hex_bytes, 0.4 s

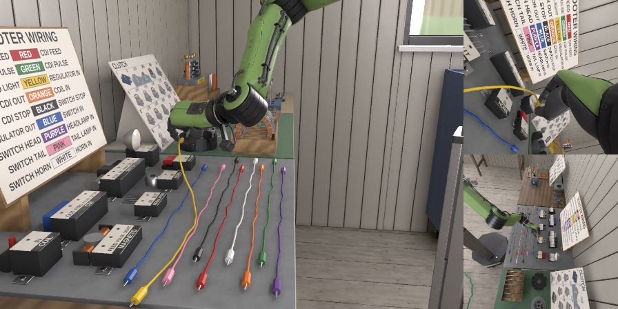R -116 245 977, -22 68 70, -92 -39 9, 1, tips 14 36 124, 16 58 126, 6 45 65, -10 42 57. Base. Camera 358, 0 28 96, 100 0 0

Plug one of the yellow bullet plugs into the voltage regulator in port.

A168F1632837A35954FFF8008008008037FE7FF8008007F4800800800800800800
